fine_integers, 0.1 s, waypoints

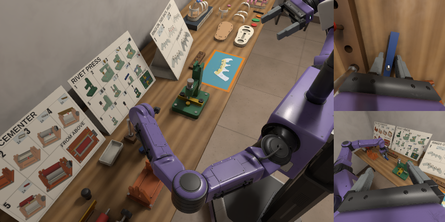R 290 -88 1206, 48 74 -46, 86 -51 6, 94. L 490 362 778, 0 -14 -99, -100 0 0, 34. Base. Camera 51 756 1649, 43 -50 -75, -75 -66 0
29030,-8798,120571,-20233,-11973,-12755,9400,49038,36231,77789,21554,-21475,1512,3420,0,0,0

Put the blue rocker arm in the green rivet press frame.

29039,-8803,120567,-20231,-11969,-12761,9400,49041,36220,77816,21555,-21487,1531,820,-54,0,-8
